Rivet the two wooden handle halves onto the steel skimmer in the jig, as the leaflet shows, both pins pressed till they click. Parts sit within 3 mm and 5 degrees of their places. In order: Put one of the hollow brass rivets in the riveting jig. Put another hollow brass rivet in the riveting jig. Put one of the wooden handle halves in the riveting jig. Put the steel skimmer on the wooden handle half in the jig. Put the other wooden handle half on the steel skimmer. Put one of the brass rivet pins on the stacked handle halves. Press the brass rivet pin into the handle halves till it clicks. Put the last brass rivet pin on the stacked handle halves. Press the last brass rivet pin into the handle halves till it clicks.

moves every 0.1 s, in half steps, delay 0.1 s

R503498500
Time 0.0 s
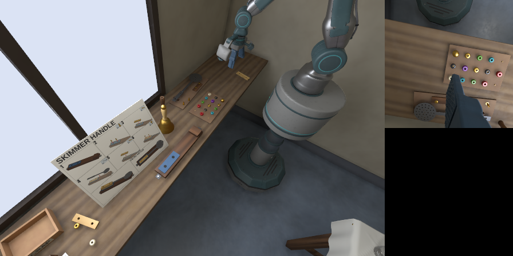C554 R560653465500600500434500425090e622519444

E503490
E509465
E516434
E522411
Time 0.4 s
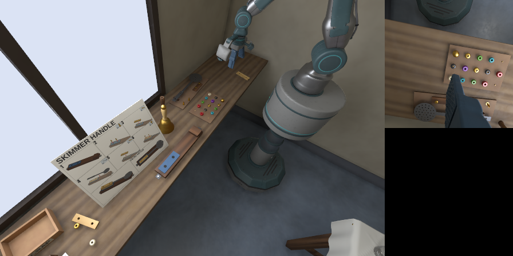C554 R560653465500600500434500425090e622519444

E523408
E519426
hold
hold
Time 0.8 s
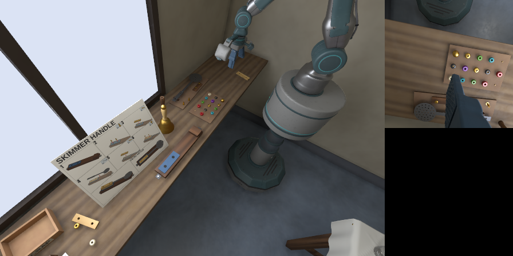C554 R560653465500600500434500425090e622519444

hold
hold
hold
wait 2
R482504495500496500460
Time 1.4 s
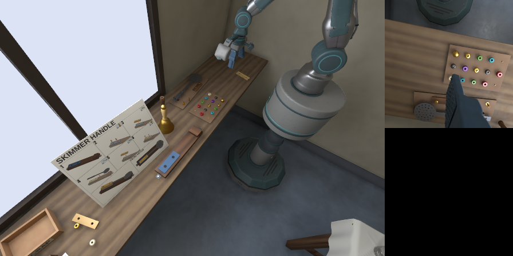C554 R560653465500600500434500425090e622519444

R458512489500490500460
R426526482500484500460
R402536475500480500460
R387546468500478500460
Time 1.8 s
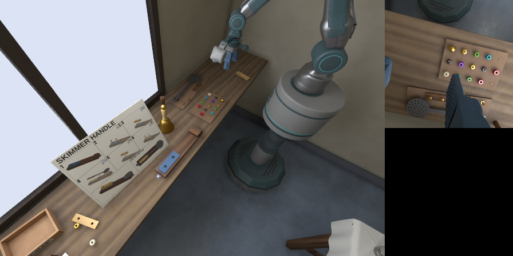C554 R548657462500600500441500419051e609525445

R381550467500474503469
R379556468499474503500
R384562470499474503500
R386570471499474503500
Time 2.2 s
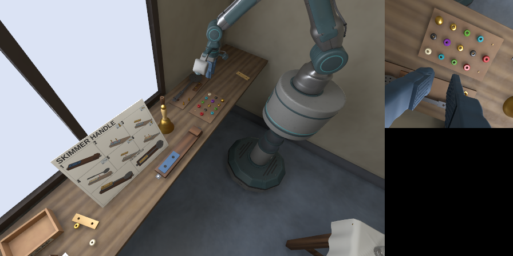C554 R522668455501600500457501410019e588541443

R390576471499474503500
R400586475499474503500
R410596478499474503500
R430602483499476504500
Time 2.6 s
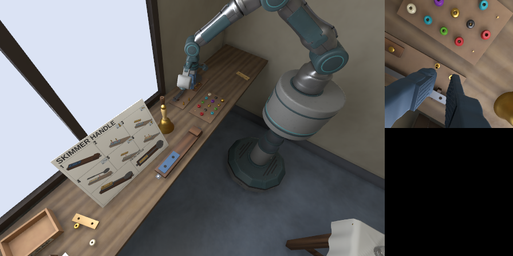C554 R499686450501600500475501403019e570565441

R454598486499478504500
R476576492499484504500
R492550499500490502500
R500522502500494502500
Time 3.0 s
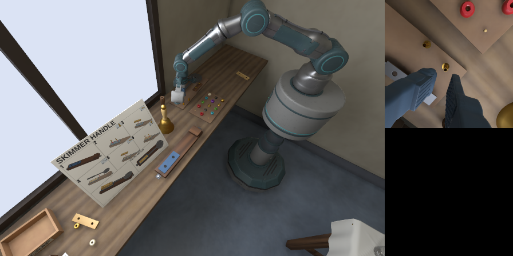C554 R490705447501600500489500401019e564582440

R502506500
hold
hold
hold
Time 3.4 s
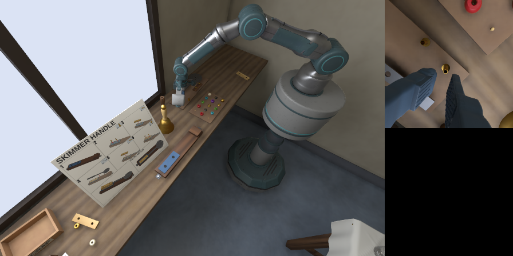C554 R490707447500600500490500400019e563582440

hold
R504494502
R506492501
hold
hold
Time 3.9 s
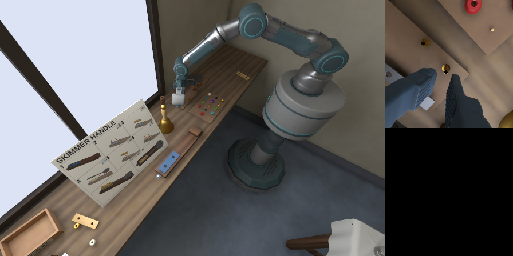C554 R490707447500600500490500400019e564582440

hold
R504510502
R506522503
R506528503
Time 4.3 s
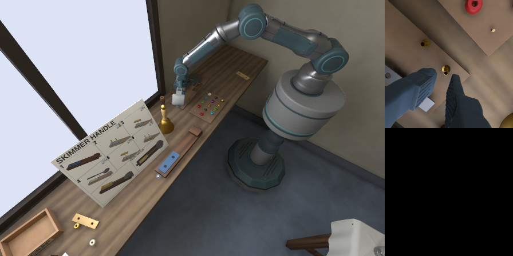C554 R491709448501600500490500400019e563583441

R504524504
R504518504
R504512504
R502504502
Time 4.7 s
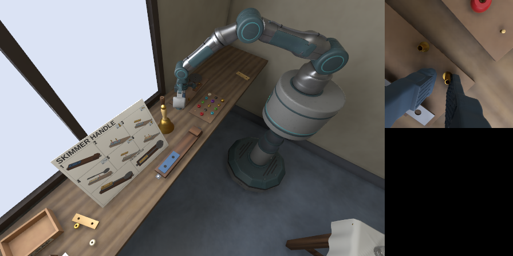C554 R491714448500600500490500400019e562587441

hold
hold
R504496500500500500481
hold
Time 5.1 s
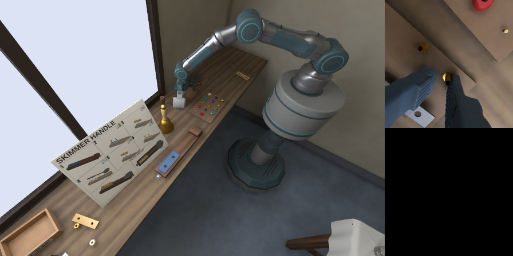C554 R491714449500600500490500400016e562587441

hold
hold
hold
hold
R502478500500498502500
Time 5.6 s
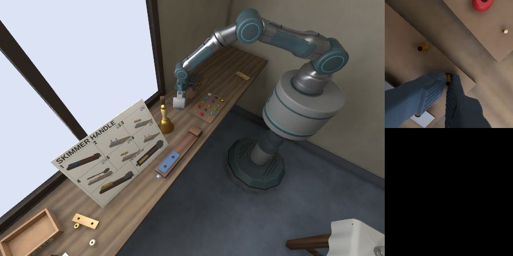C554 R491714449500600500490500400006e562587441

R504460496500492502500
R510446477498474500500
R519448454496456498500
R527452430496442498500
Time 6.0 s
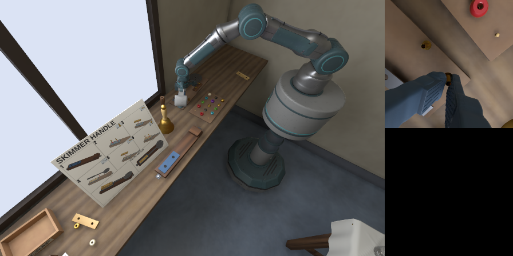C554 R492707445500600499504499400006e565578439

R536462411494432498500
R539472400495428497500
R539480399495430496500
R537484406496434495500
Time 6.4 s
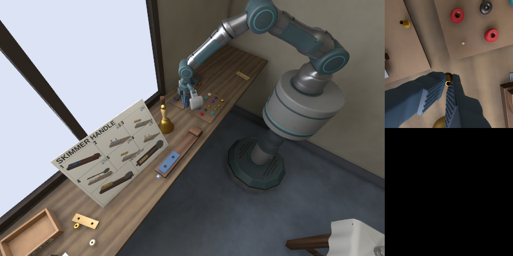C554 R499700426502600497552496414006e568570428

R532488418493442495500
R525490439496458496500
R517494460497474497500
R511496481499486498500
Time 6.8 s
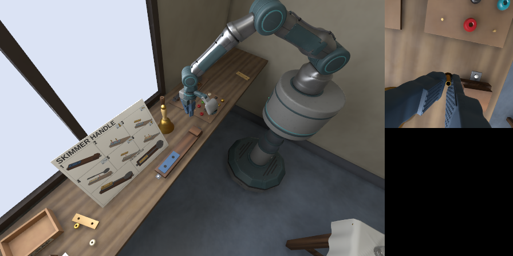C554 R504698410506600496579492440006e569568421

hold
hold
hold
B499503500
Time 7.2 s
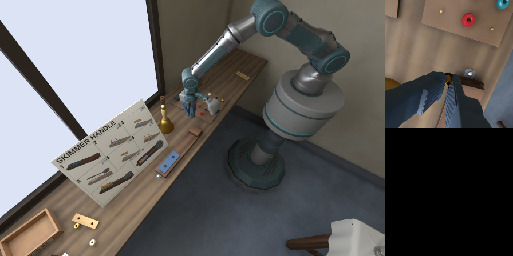C554 R505698409507600495582492443006e569568420

B496511500
B492523500
B488535500
B484545500
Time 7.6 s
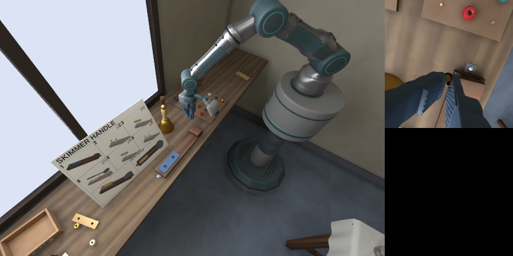C554 R503698403507600495582492443006e566568411

B481553500
B480559500
B479561500
B479561500
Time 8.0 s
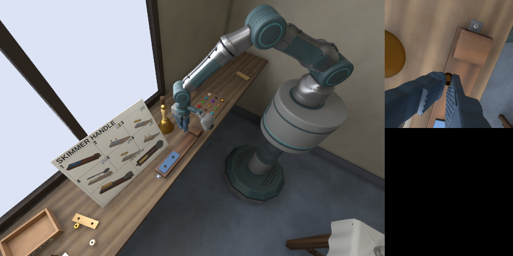C554 R493698380507600496582492443006e556568388

B479558500
B481552500
B485544500
B488534500
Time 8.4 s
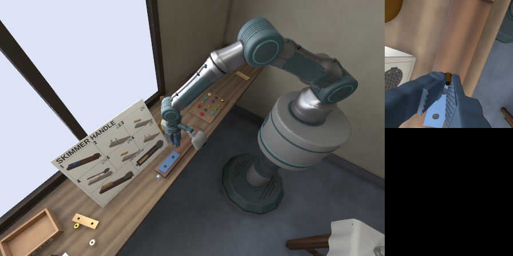C554 R484698356507600496582492443006e547568366

B492523500
hold
hold
hold
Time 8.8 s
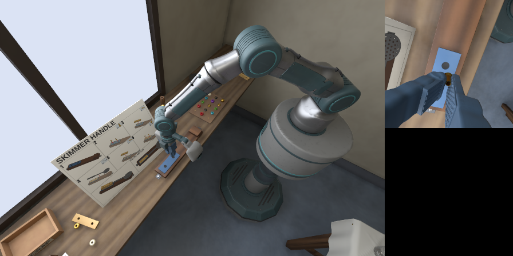C554 R481698349507600496582492443006e545568360

hold
hold
hold
hold
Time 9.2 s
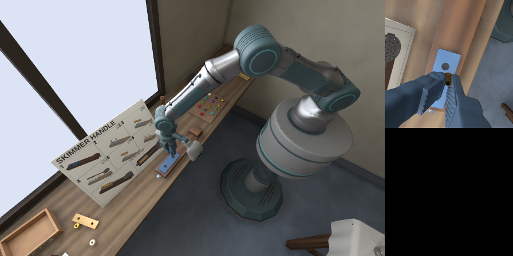C554 R481698349507600496582492443006e545568360

hold
R503514500
R503532500
R502540499
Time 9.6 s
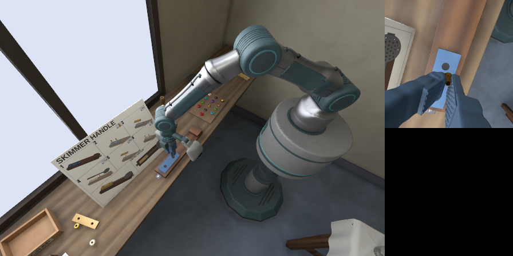C554 R481700349507600496582492443006e544571360

R502532499
R503516500
hold
hold
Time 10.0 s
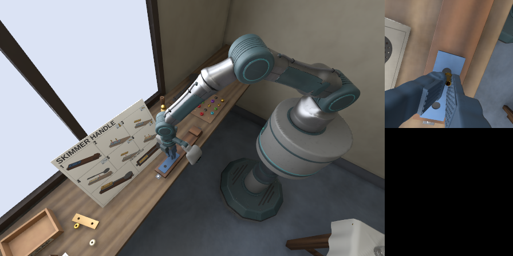C554 R481706349507600496582492443006e542574360

hold
R503506500500502500500
R503516500
R503516500
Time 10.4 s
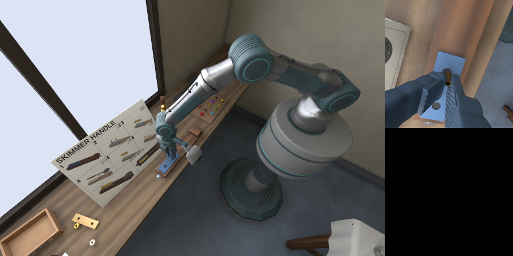C554 R481708349507600495581491442006e542575360

R503510500
R503508500
R503508500
hold
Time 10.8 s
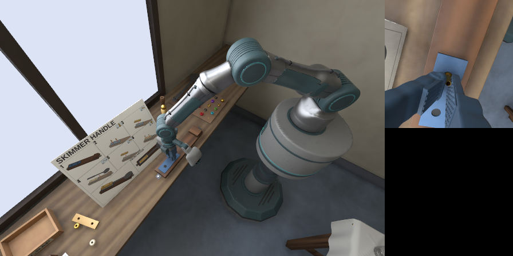C554 R481711349507600495581492442006e541577360

hold
hold
R503498500500500500512
hold
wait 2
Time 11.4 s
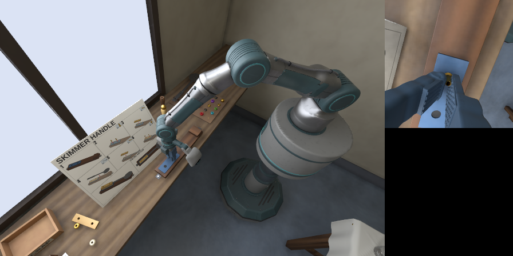C554 R481711349507600495581492442015e541577360

hold
hold
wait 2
R506488498
R509474496
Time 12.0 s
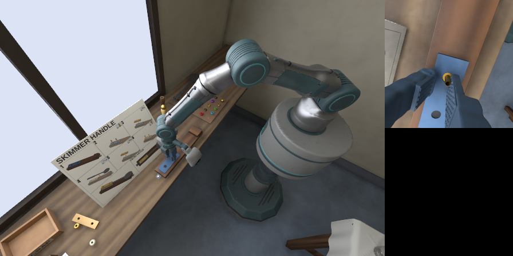C554 R481711349507600495581492442018e541577360

R508454497
R506438505
R507424530501500502500
R513418559
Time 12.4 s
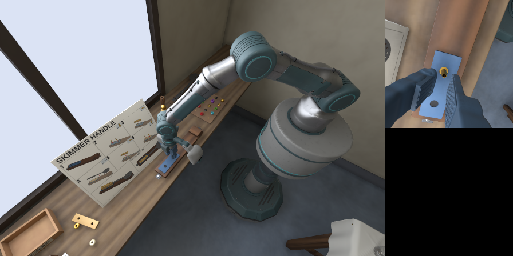C554 R482701350507600496581492442018e545567361

R520426589501500502500
R523442611501500502500
R526460622
R527472626501500502500
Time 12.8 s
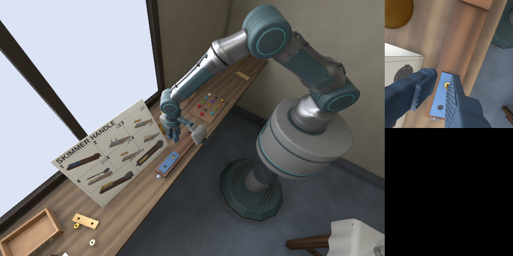C554 R486687370505600496581494442018e551555374

R526484629
R527488631503500500500
R527494631503500500500
R529496629504500502500
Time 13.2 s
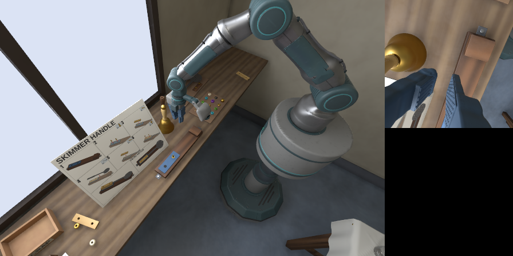C554 R491684397504600496581495442018e555552389

R528502628
R528506628504500502500
R526514629
R527522628504502502500
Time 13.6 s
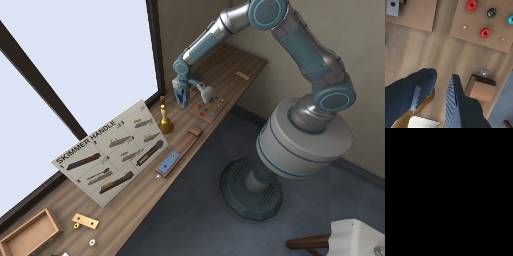C554 R496685425502600498582497442018e558554404

R526536622
R523548614502500503500
R520564592
R515574566504500502500
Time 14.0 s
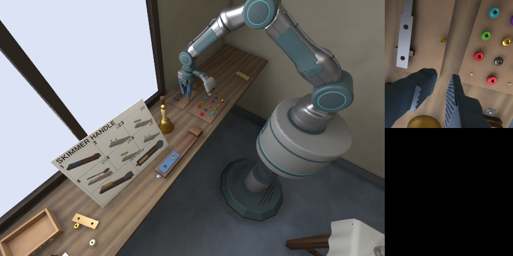C554 R501694450501600498581498442018e559564418

R509564533
R504544512
R500520500
R502506499
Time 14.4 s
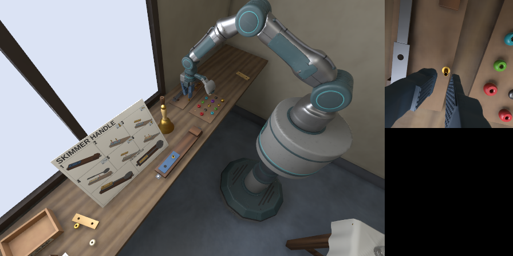C554 R503707457501600500581499442018e557572422

hold
R502498499
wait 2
R500498497
hold
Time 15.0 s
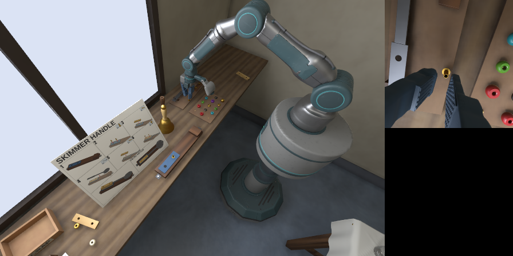C554 R503707457500600500581500442018e557572422

hold
hold
R500508497
R499520496
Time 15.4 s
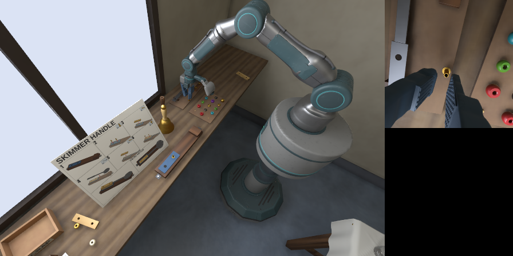C554 R502708457500600500581500442018e556573422

R500528497
R500526500
R498518501
R498512501
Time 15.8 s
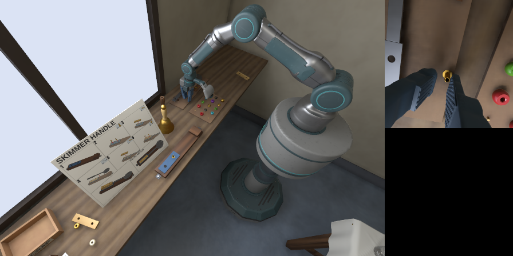C554 R502714457501600500581499442018e555578423

hold
hold
R504498499501500502482
hold
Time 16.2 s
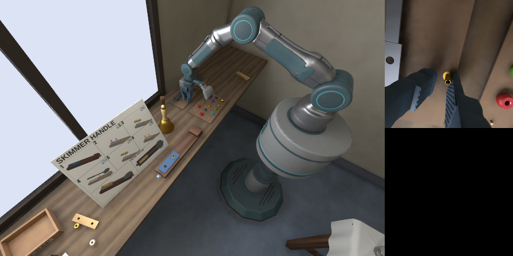C554 R501714457500600500581500442018e555578423

hold
hold
hold
hold
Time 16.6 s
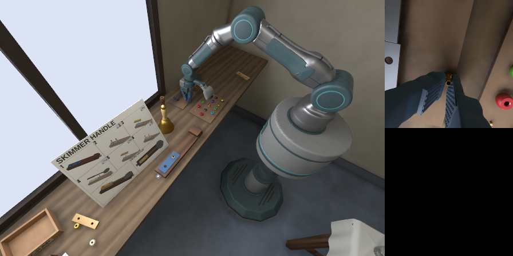C554 R502715457500600501581500442006e555578423

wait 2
R502476499
R500454497
R498426487499500498500
R497412468
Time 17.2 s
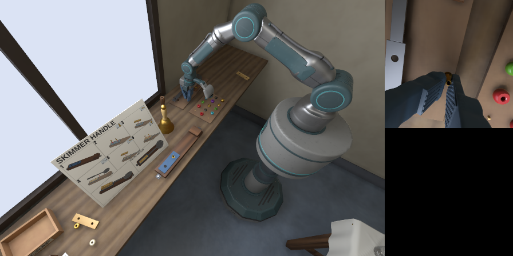C554 R501708456500600501581501442006e556572421

R486406436
R478414405498500497500
R473432384
R471448375
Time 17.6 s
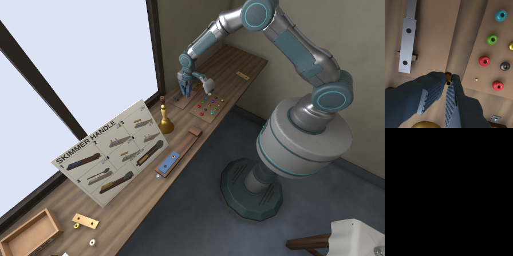C554 R497690441501600500581499442006e558558408

R469464369496500498500
R470472366
R469482365
R468486365497500500500
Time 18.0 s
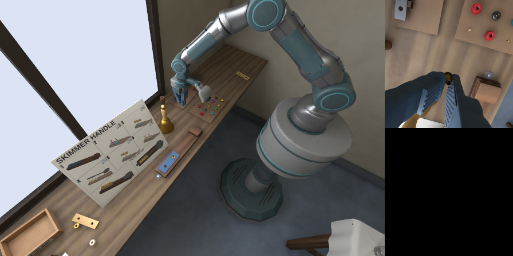C554 R490683413502600499581497442006e555553392

R468492365496500498500
R469496366
R469502366497498500500
R471506365497498500500
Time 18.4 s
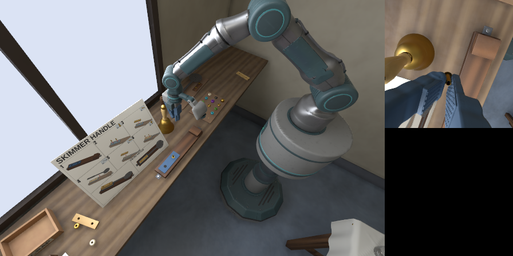C554 R483682384504600498581496442006e552555377

R469512365496500498500
R469522367
R470538373497500500500
R473552381
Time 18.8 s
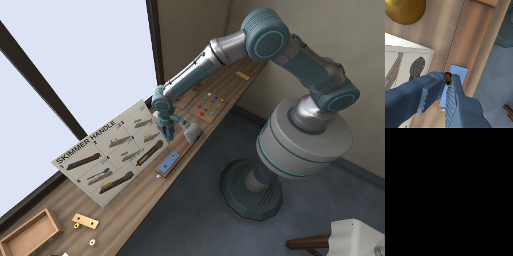C554 R476686355506600497581493442006e547565362

R480570404497500500500
R485580432
R491572464
R498550487
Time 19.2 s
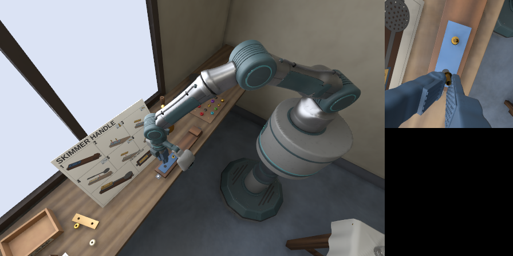C554 R472701337507600496581492442006e541580353

R502522499498500501500
R504506502
hold
R503498500
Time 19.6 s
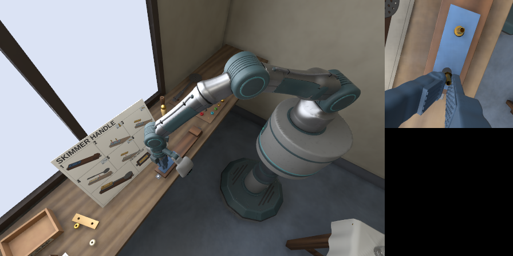C554 R471706336507600495581492442006e540583353

hold
hold
R504496502
hold
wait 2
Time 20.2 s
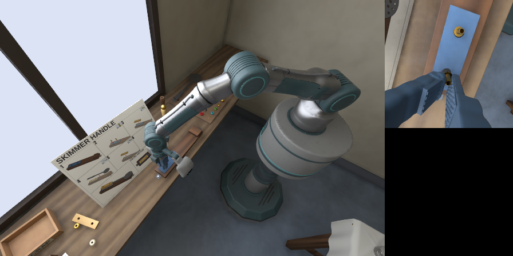C554 R471706336507600495581492442006e541583353

R503506500
R503514500
R502516499
R502510499
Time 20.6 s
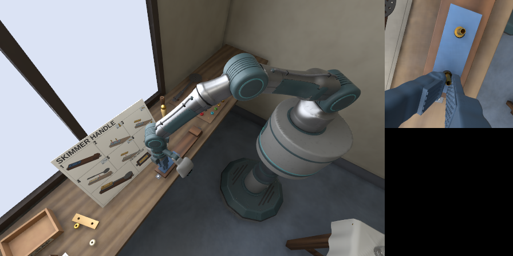C554 R471709336507600495581492442006e540585353

R503508500
R503506500
hold
R503500500
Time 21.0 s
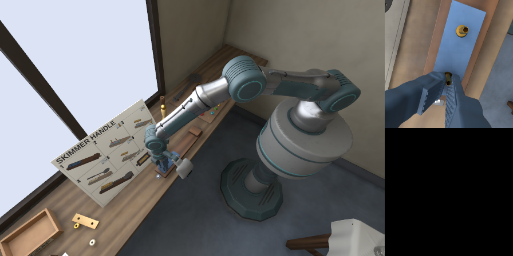C554 R471711336507600496581492442006e540586353

hold
hold
R503496500
hold
hold
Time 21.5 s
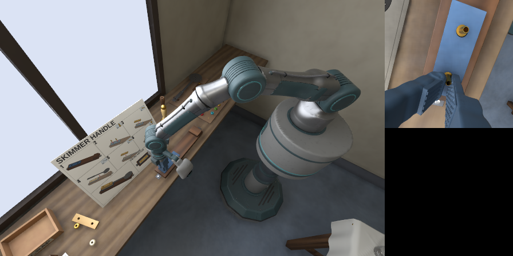C554 R471711336507600495581492442006e540586353

hold
R503496500500500500511
hold
R503496500
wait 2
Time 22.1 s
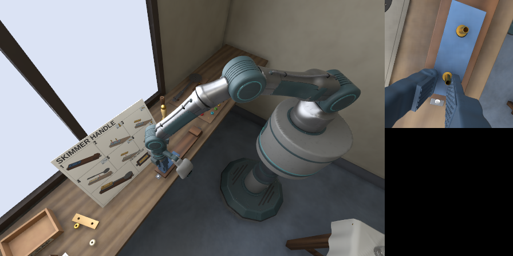C554 R471711336507600495581492442018e540586353

hold
R506488498
R508476497
R506462495500508500500
